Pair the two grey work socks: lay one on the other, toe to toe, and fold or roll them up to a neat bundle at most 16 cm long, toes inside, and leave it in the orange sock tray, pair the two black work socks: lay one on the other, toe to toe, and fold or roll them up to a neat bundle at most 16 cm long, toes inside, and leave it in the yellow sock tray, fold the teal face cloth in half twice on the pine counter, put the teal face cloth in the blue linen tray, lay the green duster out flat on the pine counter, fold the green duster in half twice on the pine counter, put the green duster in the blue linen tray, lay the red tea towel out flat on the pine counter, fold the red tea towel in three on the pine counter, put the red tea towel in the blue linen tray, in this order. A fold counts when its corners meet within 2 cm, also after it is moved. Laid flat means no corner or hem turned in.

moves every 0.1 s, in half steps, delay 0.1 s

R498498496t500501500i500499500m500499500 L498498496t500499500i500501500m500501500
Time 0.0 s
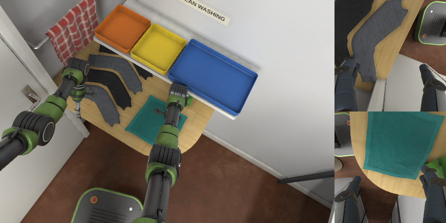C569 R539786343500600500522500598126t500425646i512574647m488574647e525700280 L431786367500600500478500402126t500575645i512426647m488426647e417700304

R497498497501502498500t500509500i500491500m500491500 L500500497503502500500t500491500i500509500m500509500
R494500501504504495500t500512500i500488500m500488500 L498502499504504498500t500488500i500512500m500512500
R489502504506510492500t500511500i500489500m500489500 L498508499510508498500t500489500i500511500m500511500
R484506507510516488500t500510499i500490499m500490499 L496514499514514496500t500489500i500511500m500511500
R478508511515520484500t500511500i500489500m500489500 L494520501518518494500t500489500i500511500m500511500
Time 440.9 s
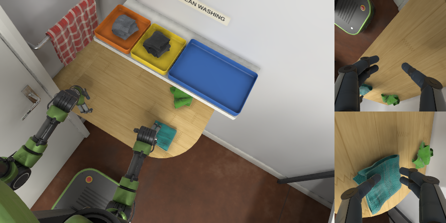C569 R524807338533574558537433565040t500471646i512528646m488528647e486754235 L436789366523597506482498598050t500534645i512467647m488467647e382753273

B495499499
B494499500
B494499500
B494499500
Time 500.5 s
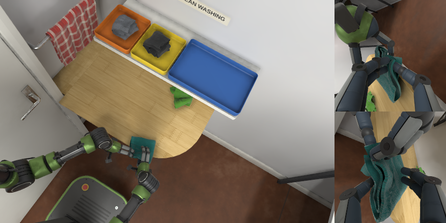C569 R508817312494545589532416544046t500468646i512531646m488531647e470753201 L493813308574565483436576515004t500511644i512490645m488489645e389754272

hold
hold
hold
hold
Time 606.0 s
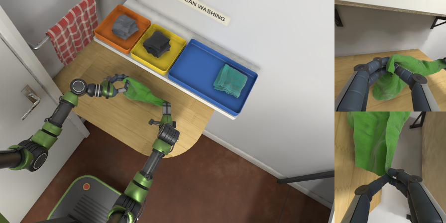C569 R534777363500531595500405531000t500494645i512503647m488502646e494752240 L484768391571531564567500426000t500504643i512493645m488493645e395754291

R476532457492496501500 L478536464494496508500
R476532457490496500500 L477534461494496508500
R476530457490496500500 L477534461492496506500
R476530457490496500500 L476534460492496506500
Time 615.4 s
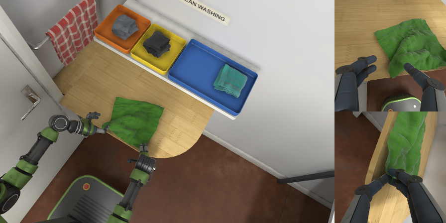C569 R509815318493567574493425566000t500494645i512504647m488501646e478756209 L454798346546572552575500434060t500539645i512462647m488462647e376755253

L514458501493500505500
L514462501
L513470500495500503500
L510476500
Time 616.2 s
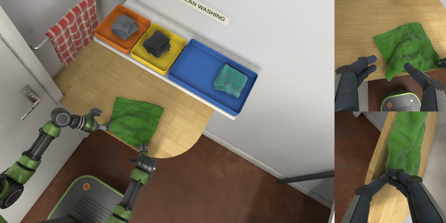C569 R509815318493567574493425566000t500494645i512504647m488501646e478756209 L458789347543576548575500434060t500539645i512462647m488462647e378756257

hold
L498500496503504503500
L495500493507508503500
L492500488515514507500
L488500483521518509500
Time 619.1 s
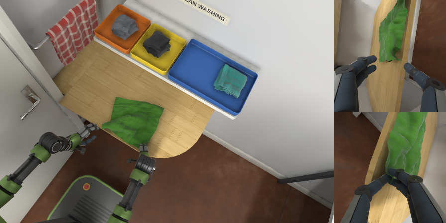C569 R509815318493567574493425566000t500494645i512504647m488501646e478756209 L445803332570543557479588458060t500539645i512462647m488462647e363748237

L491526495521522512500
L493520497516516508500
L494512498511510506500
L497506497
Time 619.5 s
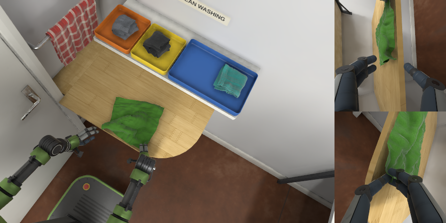C569 R509815318493567574493425566000t500494645i512504647m488501646e478756209 L444808331574541553468591474060t500539645i512462647m488462647e363748235

hold
hold
hold
hold
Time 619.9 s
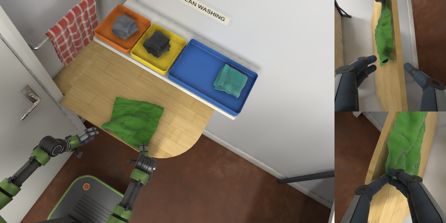C569 R509815318493567574493425566000t500494645i512504647m488501646e478756209 L443809331574541553466591476060t500539645i512462647m488462647e363748235

hold
hold
L502500501
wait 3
L500498497
hold
Lt500496500i500504500m500504500
L498500499504500501500t500488500i500512500m500512500
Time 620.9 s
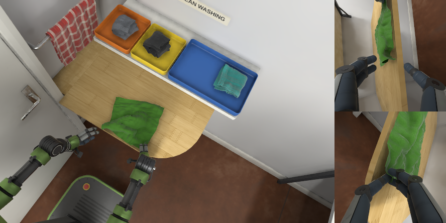C569 R509815318493567574493425566000t500494645i512504647m488501646e478756209 L444809331574541553466591476060t500539645i512462647m488462647e363748236

L498502499509500505500i500512500m500512500
L500504497515500507500t500498500i500502500m500502500
L503504497521498512500t500492499i500506499m500506499
L503504497527498514500t500498500i500502500m500502500
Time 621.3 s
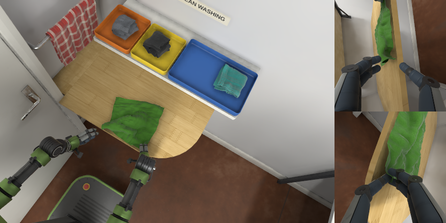C569 R509815318493567574493425566000t500494645i512504647m488501646e478756209 L444809331574540554465591480040t500529645i512472647m488472647e361747236

L503504497531498515500t500492499i500507499m500507499
L503506497535500518500t500500501i500501500m500501500
L503506497535500518500
L505506497536500519500
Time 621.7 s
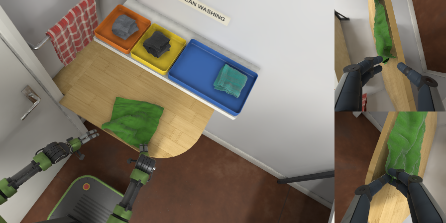C569 R509815318493567574493425566000t500494645i512504647m488501646e478756209 L444810331570538561458590493031t500524645i512476646m488476646e355747239

L505506497537498517500t500501500
L507506498537498517500
L506506499537498517500
L506506499537498517500
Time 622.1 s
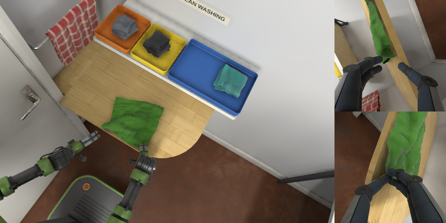C569 R509815318493567574493425566000t500494645i512504647m488501646e478756209 L445811330566532568448585510034t500526646i512475646m488475646e350747246

L506506499537498517500
L507504501537500517500
L507504501536500519500
L507506501536498519500
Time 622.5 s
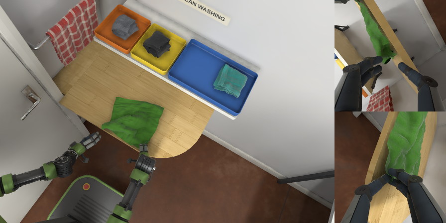C569 R509815318493567574493425566000t500494645i512504647m488501646e478756209 L445812331563524574440576526034t500526646i512475646m488475646e349748254

L507506501536498519500
L506506502536498519500
L507506503536498519500
L507506503536500519500
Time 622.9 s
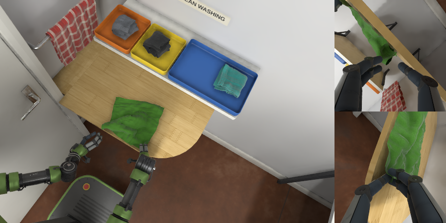C569 R509815318493567574493425566000t500494645i512504647m488501646e478756209 L447813331560515578432561540034t500526646i512475646m488475646e354751261

L509506502536500516500t500498500i500502500m500502500
L507506503531500515500t500495499i500503500
L511506506524498512500t500498500i500502500
L514506514516498508500t500495499i500503500m500503500
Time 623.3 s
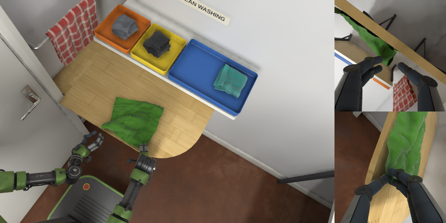C569 R509815318493567574493425566000t500494645i512504647m488501646e478756209 L448814332559507580428548549031t500524645i512476646m488476646e358753264

L519506524t500501500i500500501m500501500
L522506530i500499500
L522504530i500499500
L520504526
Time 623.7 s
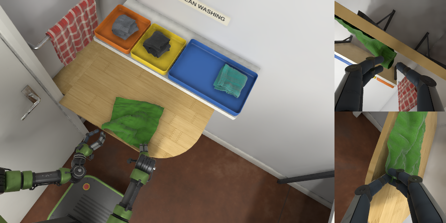C569 R509815318493567574493425566000t500494645i512504647m488501646e478756209 L451815336558503581426542552028t500523645i512477647m488478646e365755264

L515502520
hold
L503500505
hold
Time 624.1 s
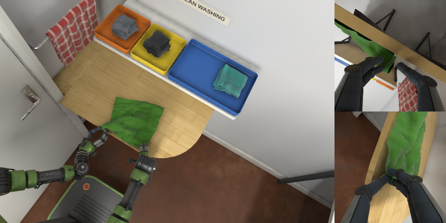C569 R509815318493567574493425566000t500494645i512504647m488501646e478756209 L453816339558503581425542552029t500524645i512477647m488478646e368755264

L500498500
hold
hold
L497502497t500499500i500501500m500501500
L497506495t500494499i500505499m500504499
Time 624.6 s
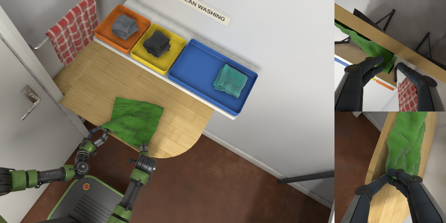C569 R509815318493567574493425566000t500494645i512504647m488501646e478756209 L453816339558503581425542552029t500523645i512477647m488478646e368755264

L494510492t500499500i500502500m500501500
L494512492t500493498i500506498m500506499
Lt500499500i500501500m500501500
Lt500494498i500505499m500504499
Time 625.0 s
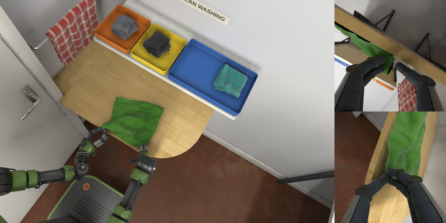C569 R509815318493567574493425566000t500494645i512504647m488501646e478756209 L452817339558503581425542552020t500519644i512482646m488481646e368755264

Lt500503501i500498501m500498501
hold
Lt500504502
hold
hold
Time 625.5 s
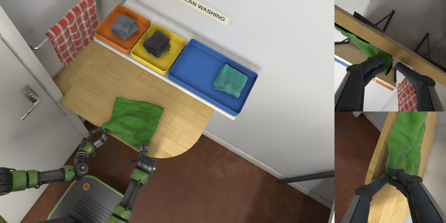C569 R509815318493567574493425566000t500494645i512504647m488501646e478756209 L452818338558503581425542552024t500521646i512480646m488480647e368755264

L500498500m500501500
L502498501t500496498i500503499m500503499
L504498501t500496500i500503500m500503500
L504500501t500496500i500504500m500504500
Lt500497501i500503501m500504501
Lt500496500i500504500m500504500
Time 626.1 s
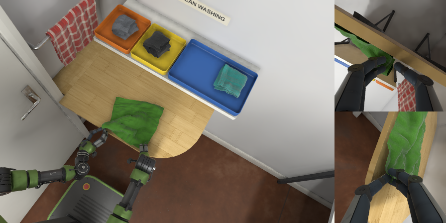C569 R509815318493567574493425566000t500494645i512504647m488501646e478756209 L453818339558503581425542552016t500517645i512484646m488484646e369755264

Lt500499500i500501500m500501500
Lt500493497i500505498m500505498
Lt500497500i500503500m500503500
Lt500497501i500504501m500504501
Lt500498502i500503501m500503501
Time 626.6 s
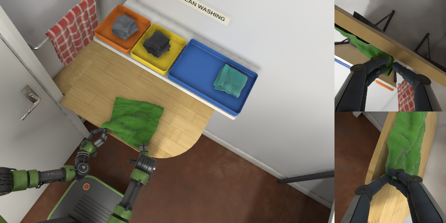C569 R509815318493567574493425566000t500494645i512504647m488501646e478756209 L453818339558503581425542552006t500511644i512488646m488489646e369755265

Lt500496500i500504500m500505500
Lt500495500i500506500m500506500
Lt500495500m500506500
Lt500495500i500505500m500506500
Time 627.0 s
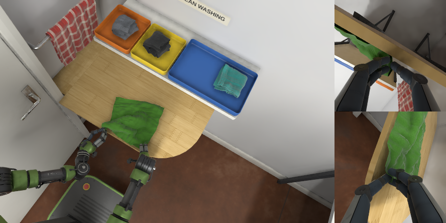C569 R509815318493567574493425566000t500494645i512504647m488501646e478756209 L453818339558503581425542552000t500507645i512493647m488494647e369755265

Lt500495500i500506500m500505500
Lt500496498i500503498m500504498
Lt500489495i500509496m500509496
Lt500483491i500513494m500514493
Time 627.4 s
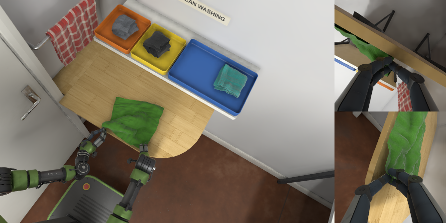C569 R509815318493567574493425566000t500494645i512504647m488501646e478756209 L453818339558503581425542552000t500505646i512496647m488497647e369755265

Lt500483491i500514494m500515493
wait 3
L498498496t500487493i500510495m500511494
L495496491t500499497i500500498m500500498
L491494485t500512500i500488500m500488500
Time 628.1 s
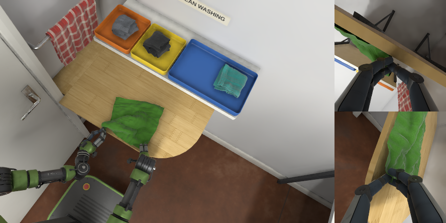C569 R509815318493567574493425566000t500494645i512504647m488501646e478756209 L453818339558503581425542552000t500503645i512498647m488498647e369755265

L488492480498500499500t500504501i500496500m500496500
L488490477494496495500t500511502i500490501m500489501
L488486477486492491500t500515500i500485500m500485500
L488480480479488488500t500519500i500481500m500481500
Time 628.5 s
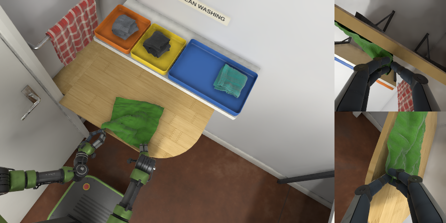C569 R509815318493567574493425566000t500494645i512504647m488501646e478756209 L451817336558504582425544550006t500512646i512489647m488489647e365755265

L485476483474484484500
L487474487473484483500
L488474490474484484500
L491478492479488488500
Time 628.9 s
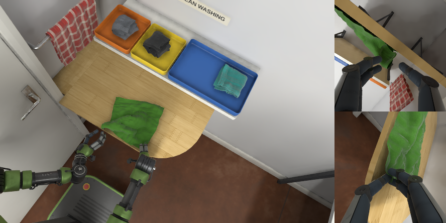C569 R509815318493567574493425566000t500494645i512504647m488501646e478756209 L449814334551511585426556538039t500529646i512473647m488473647e361753264

L494480495485490490500
hold
hold
hold
